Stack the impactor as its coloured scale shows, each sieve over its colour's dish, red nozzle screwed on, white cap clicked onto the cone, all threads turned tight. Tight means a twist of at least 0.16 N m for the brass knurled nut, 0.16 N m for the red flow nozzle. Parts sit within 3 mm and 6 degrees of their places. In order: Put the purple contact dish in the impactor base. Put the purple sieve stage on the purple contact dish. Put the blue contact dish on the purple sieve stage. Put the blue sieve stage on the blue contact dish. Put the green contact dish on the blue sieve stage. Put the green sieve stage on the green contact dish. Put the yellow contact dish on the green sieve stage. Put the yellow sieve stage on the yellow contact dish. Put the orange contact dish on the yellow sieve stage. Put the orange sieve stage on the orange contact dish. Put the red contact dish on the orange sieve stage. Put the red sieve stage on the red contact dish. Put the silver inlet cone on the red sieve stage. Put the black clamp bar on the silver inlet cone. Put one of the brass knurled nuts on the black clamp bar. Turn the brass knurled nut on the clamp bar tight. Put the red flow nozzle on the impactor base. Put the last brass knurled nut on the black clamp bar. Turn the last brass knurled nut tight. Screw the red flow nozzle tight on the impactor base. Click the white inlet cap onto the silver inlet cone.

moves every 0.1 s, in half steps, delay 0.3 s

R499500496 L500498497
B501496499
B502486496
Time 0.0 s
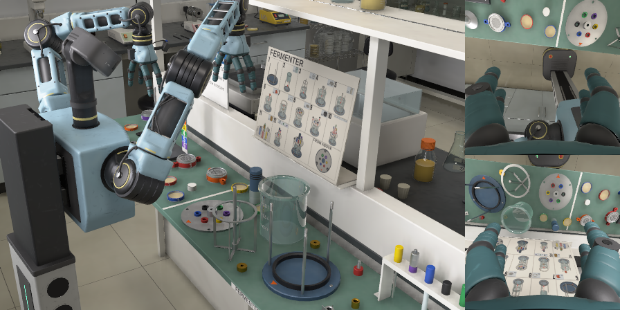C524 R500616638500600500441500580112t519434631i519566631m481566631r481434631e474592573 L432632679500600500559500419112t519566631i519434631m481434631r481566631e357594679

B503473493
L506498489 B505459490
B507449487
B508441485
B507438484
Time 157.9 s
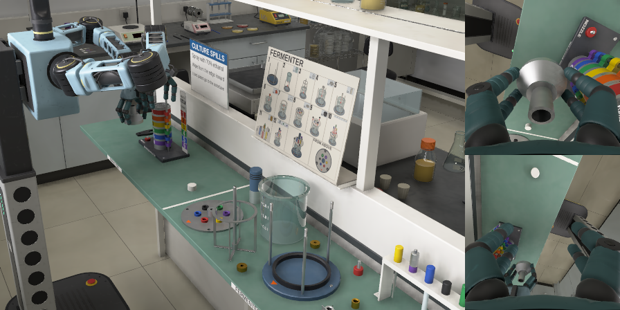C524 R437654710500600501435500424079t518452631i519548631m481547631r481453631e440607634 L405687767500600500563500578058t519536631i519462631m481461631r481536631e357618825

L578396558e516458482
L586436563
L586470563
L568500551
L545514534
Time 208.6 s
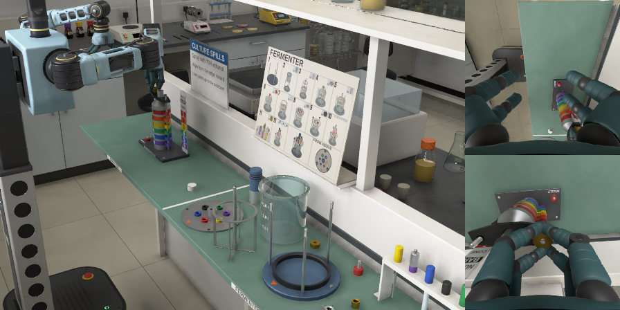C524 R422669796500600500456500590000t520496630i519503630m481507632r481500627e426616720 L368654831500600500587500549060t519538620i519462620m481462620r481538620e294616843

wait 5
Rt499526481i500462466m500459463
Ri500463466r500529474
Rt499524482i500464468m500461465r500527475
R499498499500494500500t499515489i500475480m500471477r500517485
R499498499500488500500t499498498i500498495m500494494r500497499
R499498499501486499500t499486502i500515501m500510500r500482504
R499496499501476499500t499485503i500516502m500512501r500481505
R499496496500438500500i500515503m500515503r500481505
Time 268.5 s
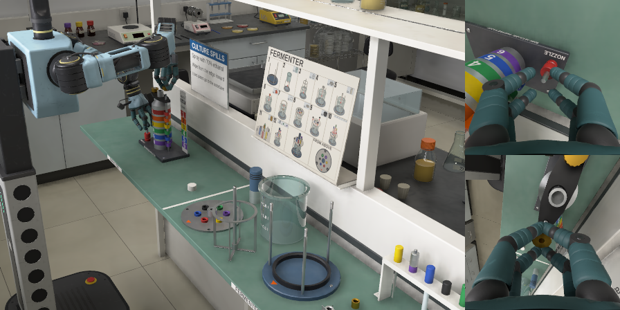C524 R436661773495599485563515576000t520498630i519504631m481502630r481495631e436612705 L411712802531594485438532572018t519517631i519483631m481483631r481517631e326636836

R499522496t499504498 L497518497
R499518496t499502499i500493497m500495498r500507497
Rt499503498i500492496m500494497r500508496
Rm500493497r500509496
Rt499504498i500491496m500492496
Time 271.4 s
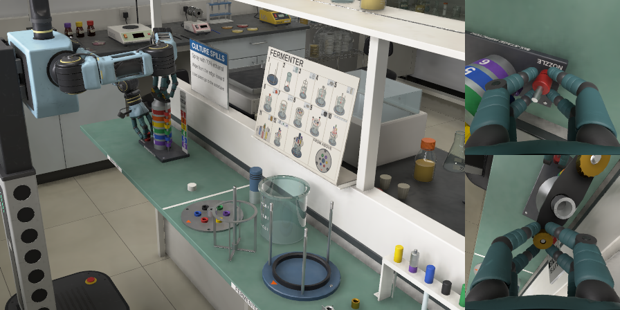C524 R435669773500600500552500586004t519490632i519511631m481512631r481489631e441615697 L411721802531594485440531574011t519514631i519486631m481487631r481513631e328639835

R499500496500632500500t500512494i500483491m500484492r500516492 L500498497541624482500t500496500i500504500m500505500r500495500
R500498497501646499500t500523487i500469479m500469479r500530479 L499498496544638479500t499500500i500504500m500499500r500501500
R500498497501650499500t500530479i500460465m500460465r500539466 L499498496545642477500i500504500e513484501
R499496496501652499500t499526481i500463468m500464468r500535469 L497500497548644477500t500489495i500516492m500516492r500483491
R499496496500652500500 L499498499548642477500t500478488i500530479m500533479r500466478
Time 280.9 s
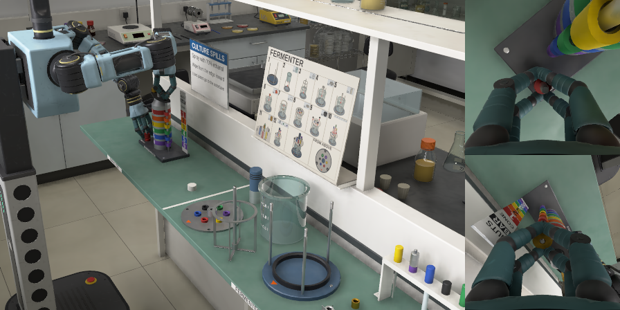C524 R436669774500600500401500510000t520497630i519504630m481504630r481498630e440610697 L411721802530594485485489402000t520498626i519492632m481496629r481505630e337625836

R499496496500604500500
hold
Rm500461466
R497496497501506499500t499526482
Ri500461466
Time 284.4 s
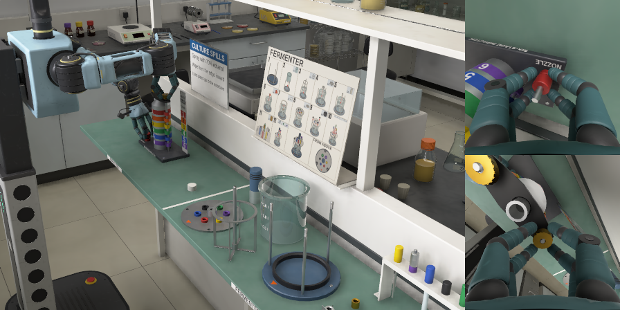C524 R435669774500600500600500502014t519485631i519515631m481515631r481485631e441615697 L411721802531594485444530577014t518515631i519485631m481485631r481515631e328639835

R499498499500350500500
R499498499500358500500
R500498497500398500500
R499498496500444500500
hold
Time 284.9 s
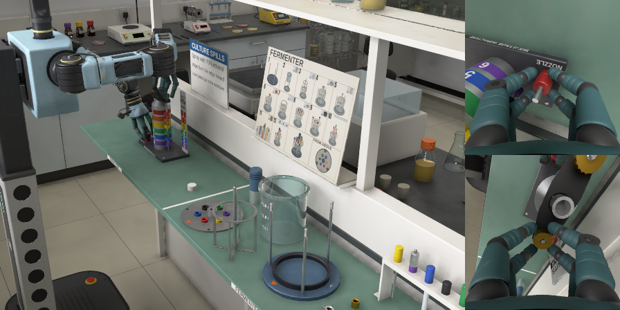C524 R435669774500600500546500589014t519485631i519515631m481515631r481485631e441616697 L411721802531594485443531576014t518515631i519485631m481485631r481515631e328639835

R499500496500494500500
hold
hold
hold
R499498499500504500500t500506500i500495500m500494500r500505500 L499500499501504499500t500495500i500505500m500505500r500495500
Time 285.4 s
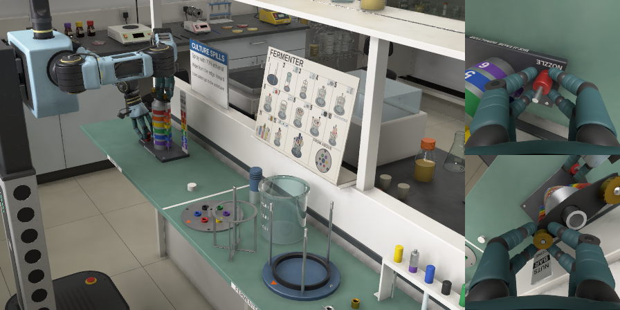C524 R435669773500600500513500599014t519485631i519515631m481515631r481485631e441616697 L411721802531594485443531576014t518515631i519485631m481485631r481515631e328639835

R499498499500510500500 L499500499504508499500
R499498499500512500500t500506500i500495500m500494500r500506500 L499498499504512499500t500494500r500495500
R500498497501520499500t500506500i500495500m500494500r500506500 L500498497506520497500t500494500i500505500m500505500r500495500
R499498496501556499500t500505500i500495500m500494500r500506500e500494500 L500498497517554491500t500494500i500505500m500505500r500495500
R499498496501600499500i500495500r500505500 L500498497530592484500i500505500m500505500r500495500
R499498496500632500500t500507497i500490496m500489495r500510496 L500498497540622480500i500504500m500505500r500498500
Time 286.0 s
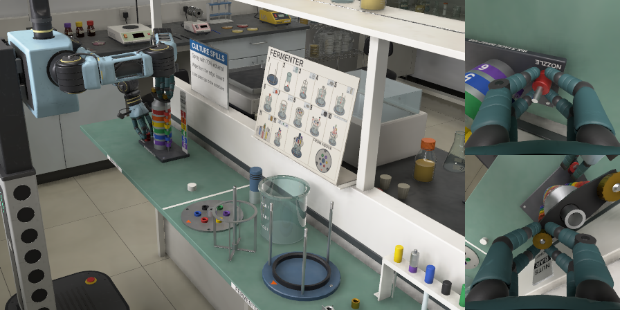C524 R435669774500600500518500598003t519491631i519510631m481510632r481490631e441616697 L411721802531594485447530579004t518510631i519489631m481489631r481510631e328639835

R499500496500646500500t500518490i500476486m500474485r500524486 L500498497545634477500t500489494i500516492m500516492r500484492e516484501
R500500497500650500500t500529480i500462469m500460467r500538469 L500500497547640476500t500479487i500531479m500531479r500469479
R500498497500650500500t500529479i500460466m500458464r500539466 L500498497547640476500t499471479i500541465m500541465r500458465
R499498496501650499500t499527480 L499498499547640476500m500539466r500460466
R499498496501650499500 L499498499547640476500m500537467e513482501
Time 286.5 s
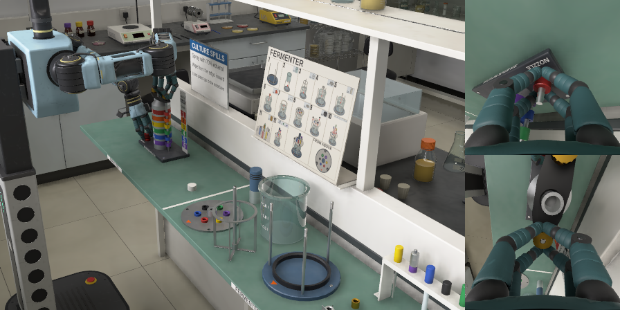C524 R435669774500600500581500559000t519496631i519505630m481505631r481496630e441615697 L411721802531594485515511598000t520504631i519493631m481494631r481506631e329637836

R499498496501652499500r500536468e499488501 L499498499547642476500
R499498496501652501500 L499498499547642476500
R499498496501652501500t498526481r500535469 L500498500547640476500
R499498496500650500500 L499498499547640476500
R499498496500650500500 L500498497547640476500m500536468e518482499
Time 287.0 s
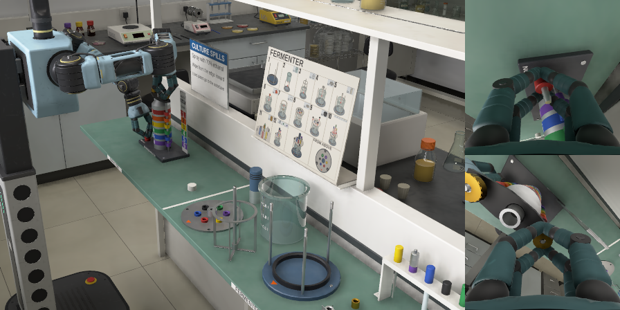C524 R435669774500600500590500457000t520498630i519504630m481505631r481499629e441615697 L411721802531594485590477537000t519502629i519493631m481496630r481506631e331633836

R499498496500650500500m500459463 L500498497547640479500
R499498496501652499500t498528480r500534470 L500498497547640479500
R499498496500652500500t498527481 L499498496548640477500
R499498496500650500500 L497500497547642476500e516478499
R499498496500650500500 L499500496544634479500
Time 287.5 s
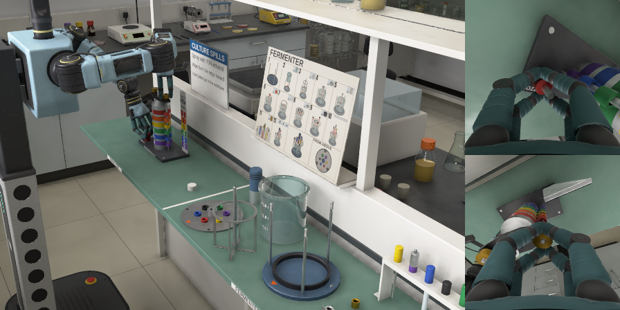C524 R435669774500600500505500400000t520497630i519504630m481506632r481500628e441613697 L411721802531594485571467438000t519502629i519493631m481496630r481506631e334629836

R497496494500650500500 L499500496532596484500
R497496494500652500500 L499500496517554491500
R497498494500652500500m500457462 Lt499476483
R497498494500650500500
R497496494500650500500 Lt498476483
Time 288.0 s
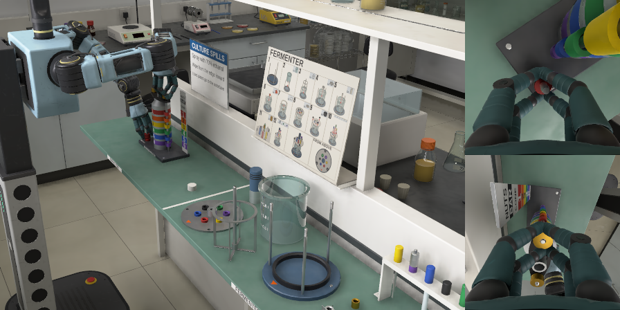C524 R436669774500600500414500448000t520497630i519505630m481507633r481500628e441612697 L411721802530594485491488401000t520500628i519494631m481497629r481506631e337625836

R496496496500650500500e496484504
R497496497500652500500
R497496497501644499500
R497496497501604499500
hold
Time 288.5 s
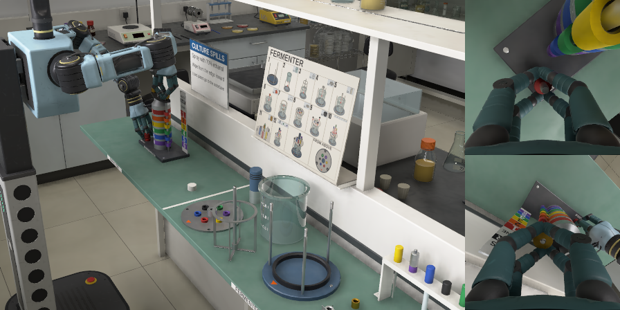C524 R436669774500600499414500551000t520497630i519505631m481508633r481500628e440610697 L411721802530594485485489402000t520501629i519493632m481497629r481506631e337625836

R497496497501520501500
Li500542464
hold
hold
L499498499500500500500
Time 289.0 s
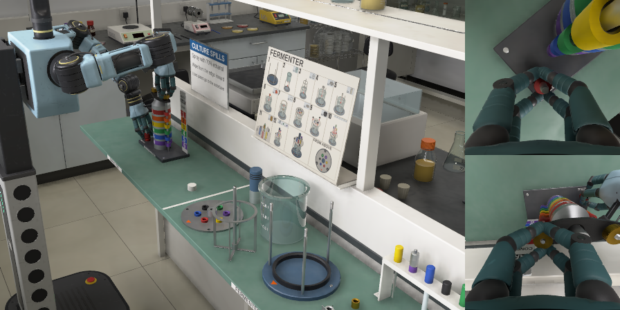C524 R436669773500600500455500589000t520497630i519505631m481508633r481500628e440608697 L411721802530594485485489402000t520501629i519492632m481497629r481506631e337625836

hold
hold
hold
R497498497500496500500t499526481i500462468m500458464r500531473 L499500496499494499500t499477484i500540467m500534471r500462469
R497498497500492500500t499515490i500475482m500471479r500519486 L499500496499490499500t499488492i500527481m500522485r500475483
R497498497501488499500t499497498i500498496m500495494r500496499 L499502496497488500500t499506500i500504495m500500498r500498496
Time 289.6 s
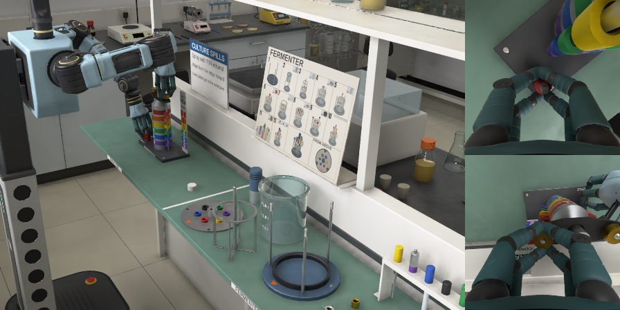C524 R436669773499600500455500589000t520497630i519505631m481508633r481500628e440608697 L411721802529594485485489402000t520501629i519493632m481497629r481506631e337625836

R497498497501480499500t499487501i500510500m500508498r500484503 L499502499494480500500t499515502i500492499m500488501r500510500
R497498497500442500500i500511501m500510500r500483503 L499502496482446507500t499515502i500491500m500487502r500511501
R497498494500400500500i500511502m500513502r500482504 L499500496470408513500t499512502
R499500496500368500500i500506501m500507501r500489502 L499498496460378520500t499505501r500505501e490514501
R500500497500356500500i500502500m500502500r500497500 L500498500456364521500t499500500i500499500m500498500r500501500
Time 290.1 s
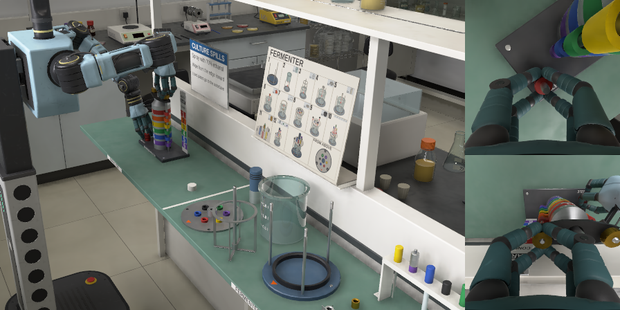C524 R436669774500600500447500585004t519489630i519509630m481509630r481493629e440608697 L411721802530594485494486401004t520509629i519490630m481492629r481510630e337625836

R500500497500352500500t499500500r500502500 L500498500455360523500
R500500497500350500500i500499500m500499500 L499500499455360523500m500501500
R500498497500350500500t500501500m500499500r500503500 L500498497455360523500t500499500e493520499
R499498499501350499500t500501500m500499500 L497498497455360523500i500501500r500499500
R497498497501350499500m500499500 L499498496455360523500m500501500
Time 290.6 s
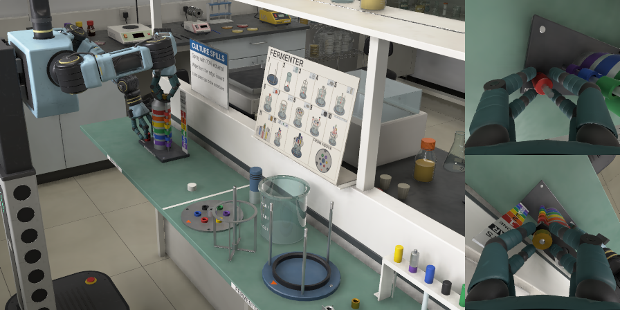C524 R435670773499600500400499508017t519484631i519517631m481517631r481482631e440610697 L411721802531594485572466440016t518516631i519484631m481484631r481516631e334629836

R499500496500350500500i500499500m500498500r500501500 L500498497455360523500e493516499
R499500496500350500500 L500500497455358523500
R500500497500348500500m500499500 L499500499455358523500
R500498497500348500500 L499500499455358523500
R500498497501350499500 L499498499455360523500e493514499
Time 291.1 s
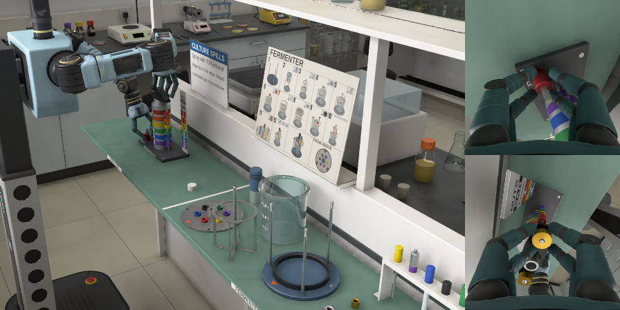C524 R435669773500600500445499416015t519485631i519516631m481516631r481484631e441612697 L411721802531594485589477540015t519516631i519485631m481485631r481515631e332633836

R497498497500350500500 L499498496455360523500
R499500496500350500500 L500498497455360523500
R499500496500350500500 L500498497455360523500
R500500497500350500500 L499498499458366520500e494514497
R500498497500350500500 L500498497469404514500
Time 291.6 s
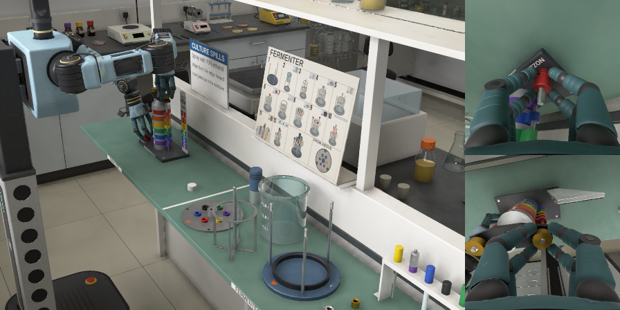C524 R435669774500600500548500412015t519485631i519515631m481515631r481485631e441614697 L411721802531594485513511599015t519516631i519485631m481485631r481515631e330636836

R500498497500348500500 L500498497483446509500
R500498497500348500500
R497498497500350500500
R497500497500350500500
R497500497500350500500
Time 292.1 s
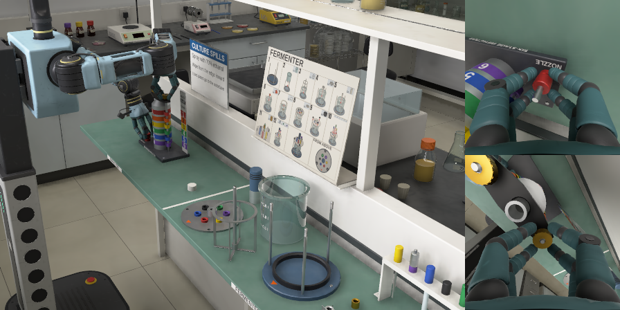C524 R436669773500600500600500501014t519485631i519515631m481515631r481485631e441615697 L411721802531594485444530577015t519516631i519485631m481485631r481515631e328639835

R500500497500350500500
R500498497500358500500
R500498497500396500500
hold
hold
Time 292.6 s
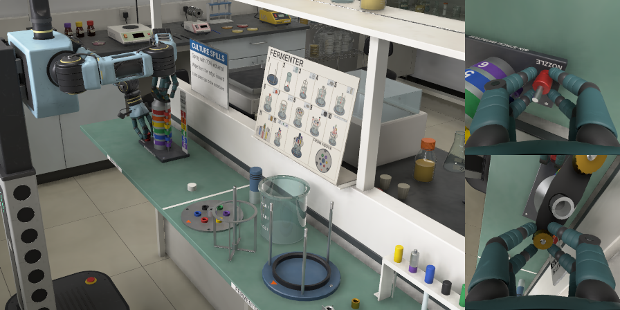C524 R435669774500600500547500588014t519485631i519515631m481515631r481485631e441616697 L411721802530594485443530576015t519516631i519485631m481485631r481515631e329639835

hold
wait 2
R499500496500504500500t500505500i500496500m500495500r500504500 L497500497501504499500t500496500i500505500m500505500r500496500
R499500496500508500500 L497500497503508497500
R500498497500512500500t500505500i500496500m500494500r500504500 L497500497503512497500i500505500r500496500
R500498497500520500500t500505500i500496500m500494500r500504500 L500498497507520496500t500496500i500505500m500505500r500496500
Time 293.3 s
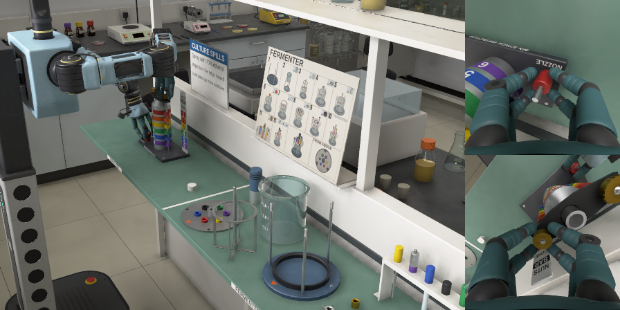C524 R435669774500600500514500599014t519485631i519515631m481515631r481485631e441616697 L411721802530594485443530576015t519516631i519485631m481485631r481515631e329639835

R500498497500556500500t500505500i500496500m500494500r500504500 L500498497517554491500i500505500m500505500r500496500
R499500496500598500500t500505500i500496500m500495499r500504500e499490501 L500498497531592486500t500496500i500505500m500505500r500496500
R499498496500632500500i500495500m500496499r500504500 L499498499540622480500t500496500i500504500m500505500r500495500
R497498497500646500500t500499500i500495500m500499499r500505500 L499498499545634477500t500496500m500501499e513484501
R497500497500650500500t500506497i500492496m500490495r500508496 L499498499545640477500t500499500i500502499m500502499r500499499
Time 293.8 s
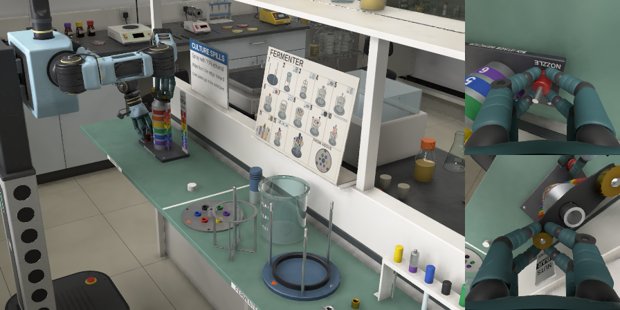C524 R436669774500600500527500596002t519492631i519510631m481508632r481490631e441616697 L411721802531594485454528584002t518510631i519492631m481491631r481510631e328638835

R500500497501650499500t500518490i500476485m500473484r500523486 L500498497548640477500t500491495i500518490m500519490r500483491
R500500497501650499500t500528482i500465472m500460469r500534473 L497498497548640477500t500479487i500534476m500534477r500467477e516480501
R499498496501650499500t500528480i500462467m500459465r500537468 L499498499547640476500t500473481i500542464m500541465r500459466
R499496496501650499500i500465470m500462467r500534471 L500498500547642476500t499478484i500540466
R499496496500650500500 L500498500545642477500t499480486i500541465m500538467
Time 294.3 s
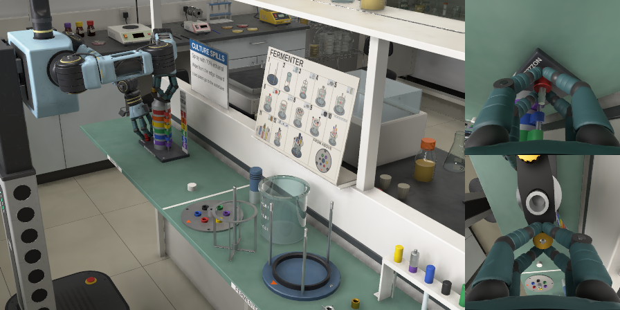C524 R435670774500600500595500530000t519494631i519506630m481506631r481495630e441615697 L411721802531594485544500590000t519506630i519494631m481494631r481507631e330635836

R499496496500650500500t498525482m500461466 L501498499547642476500m500537467e514482500
R499496496501652501500 L501498499547640476500
R499496496501652499500 L501496499547640476500i500542464
R499496496501650499500m500460465 L500498497545640477500i500542463
R499498496500650500500r500532473 L499498496545642477500e518480499
